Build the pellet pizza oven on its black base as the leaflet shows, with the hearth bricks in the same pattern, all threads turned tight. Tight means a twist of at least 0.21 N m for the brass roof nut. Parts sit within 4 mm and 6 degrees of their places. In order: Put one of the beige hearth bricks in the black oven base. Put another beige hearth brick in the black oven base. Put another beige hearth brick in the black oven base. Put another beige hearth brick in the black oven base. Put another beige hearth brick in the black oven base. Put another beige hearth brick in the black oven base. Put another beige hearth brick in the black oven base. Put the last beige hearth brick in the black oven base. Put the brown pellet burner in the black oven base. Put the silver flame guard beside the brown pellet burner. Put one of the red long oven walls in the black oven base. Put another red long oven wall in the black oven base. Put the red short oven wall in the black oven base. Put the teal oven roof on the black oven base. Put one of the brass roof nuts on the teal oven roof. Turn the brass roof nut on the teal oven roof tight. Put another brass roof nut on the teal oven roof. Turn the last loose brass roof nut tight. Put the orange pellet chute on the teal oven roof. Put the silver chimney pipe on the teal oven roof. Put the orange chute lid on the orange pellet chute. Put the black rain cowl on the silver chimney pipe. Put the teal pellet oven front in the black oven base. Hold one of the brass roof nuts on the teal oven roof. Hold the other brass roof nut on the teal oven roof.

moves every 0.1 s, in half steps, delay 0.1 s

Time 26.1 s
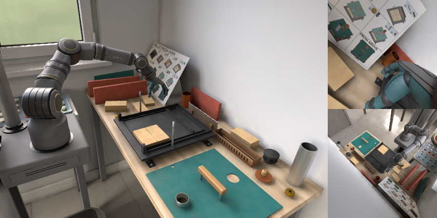C529 R493627524494600496593507536070t513498605i518581605m504580605e404563479

R435536611506508492500
R450552583505506494500e484556517
R467560555502506495500e496538509
R483546529
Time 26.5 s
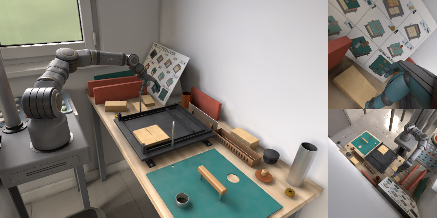C529 R483632542499600499595502532070t513498605i518581605m504580605e399574483

R492528512
hold
hold
hold
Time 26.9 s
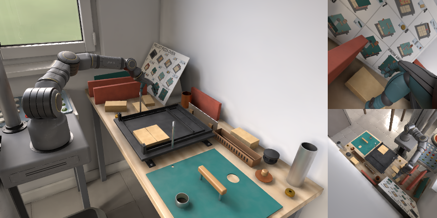C529 R481638546500600499595500530070t513498605i518581605m504580605e399576484

hold
R501510498
R501522498
R501532498
R501534498503498499500e505504502
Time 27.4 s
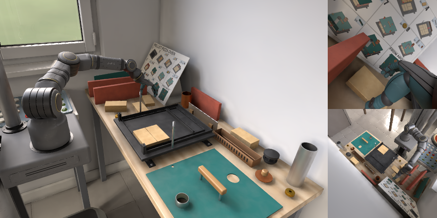C529 R481640545500600499595500530070t513498605i518581605m504580605e399577484

R501532498e506500501
R501526498t500503500i500497500m500497500
R501518498t500505500i500495500m500495500
Ri500495500
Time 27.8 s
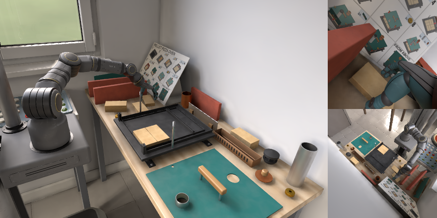C529 R481645545501600500595499531065t513500605i518578605m504578605e400578484

Rt500504500i500495500m500495500
Rt500504500i500495500m500495500
Rt500504500i500495500m500495500
Rt500504500i500495500m500495500
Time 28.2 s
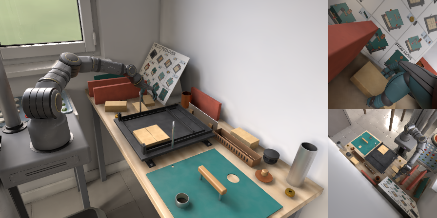C529 R481646545501600500595499531056t513504605i518573605m504573605e400578484

Rt499500500i500499500m500499500
Rt500509500i499494500m500497500
Rt501519499i499489499m500495499
Rt501525497i499485499m500492499
hold
Rt501524496i500484498m500491498
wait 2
R501478498
R502454496500502500500
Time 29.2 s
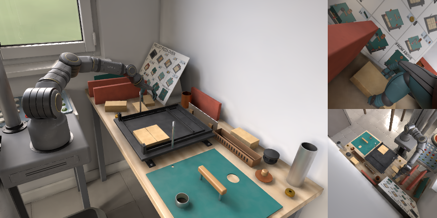C529 R481646545501600500595499531051t513507604i518570605m503571605e400578484

R506424487500514500500
R513406471500526500500
R525408439500540500500
R538422410500546500500
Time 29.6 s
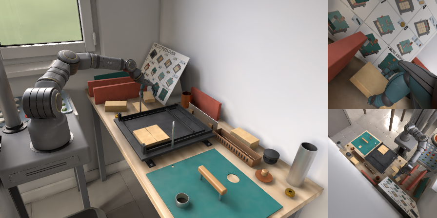C529 R482635543501600500597499523051t513507604i518570605m503571605e398573483

R548446383501552498500
R553468370501552498500
R556484363499554497500
R557492361498554499500
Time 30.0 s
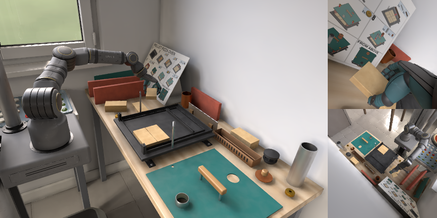C529 R489627526501600501600499496051t513507604i518570605m503571605e397570482

R558496359498554499500
R558498359498554499500
R556498359498554499500
R556498359498554499500
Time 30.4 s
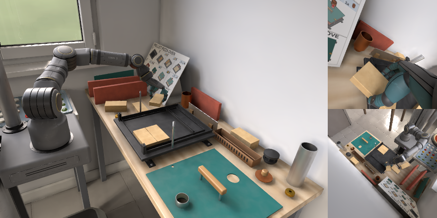C529 R498626504502600500594498467051t513507604i518570605m503571605e400571482

R558498359499552497500e551492494
R558498359499552497500e558494493
R557498361499552497500e566496490
R557498361498554499500e573506489
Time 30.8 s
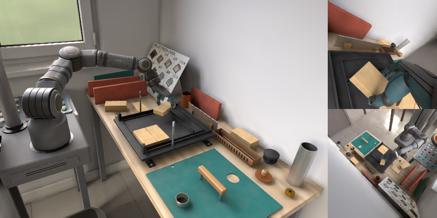C529 R508627482502600499581497442051t513507604i518570605m503571605e408570481

R556500365498552499500e578500482
R553502370498550499500e580502478
R545508389498544499500
R536514409500536500500
